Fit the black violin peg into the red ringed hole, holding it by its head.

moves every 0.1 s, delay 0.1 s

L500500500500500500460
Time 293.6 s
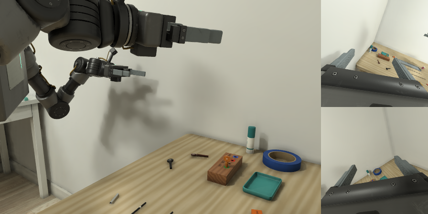C515 R517497377587507549548513413110e438522291 L474535522590507456457489410110e373577554

L501500498499500501460
L502501496497501504460
L503502492494501508460
L505503488492502511460
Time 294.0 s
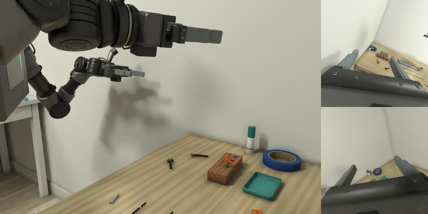C515 R517497377587507549548513413110e438522291 L474535521589508456457487411090e374576555

L506504483490502514466
L508505480489502516500
L509506478488501517500e523482512
L510507478488501517500e521479514
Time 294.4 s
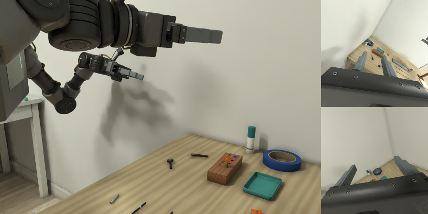C515 R517497377587507549548513413110e438522291 L477537515585519451459466415042e380572558

L509507478489500518500e523479512
L509508477489500518500e524476512
L510508477489499518500e525476510
L511509476489499518500e525474511
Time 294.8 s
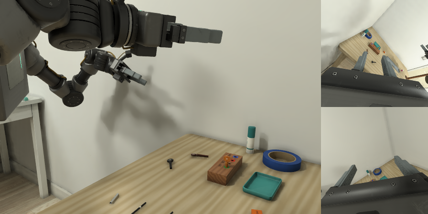C515 R517497377587507549548513413110e438522291 L481540506580530448470445422042e389564563

L511509476490498518500e527476506
L511510476490498519500e528475505
L510510475491497519500e529477500
L510511475491497519500e528476499
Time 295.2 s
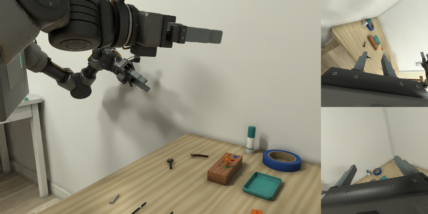C515 R517497377587507549548513413110e438522291 L485544497572542445488429431042e399555565

L511512475491496519500e528479495
L511513476492495519500e529481491
L511513475492495519500e529481490
L511513475493495519500e528480489
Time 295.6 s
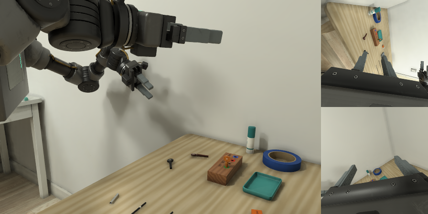C515 R517497377587507549548513413110e438522291 L490548487564552443511421439042e410547564

L511514475493494519500e527478489
L511514477493494519500e526482485
L511515477494493519500e526483484
L510516477494493519500e525483482
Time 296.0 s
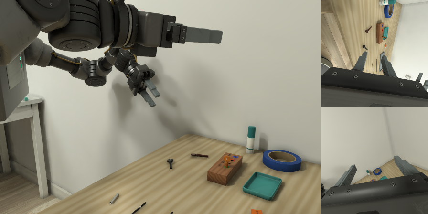C515 R517497377587507549548513413110e438522291 L494554478553562442535422449042e421539559

L510516477495492519500e525485479
L510516478495492519500e523484480
L510517479496492519500e522486478
L510517480497492519500e521488476
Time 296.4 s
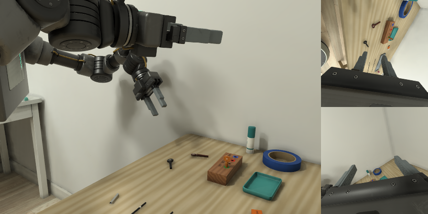C515 R517497377587507549548513413110e438522291 L498560469542570442559431459042e430534552

L508519480497491519500e520490474
L508519480498491518500e519486476
L508520481498490518500
L508520483499490518500
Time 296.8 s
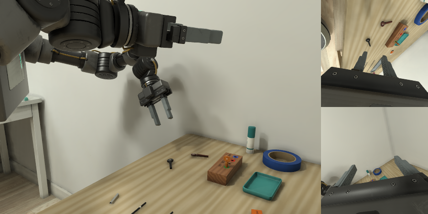C515 R517497377587507549548513413110e438522291 L502568461531577444579447470042e438529542

L506521484499490519500e516491470
L505521485500490519500e516486470
L505521486501489518500
L505522487501489517500
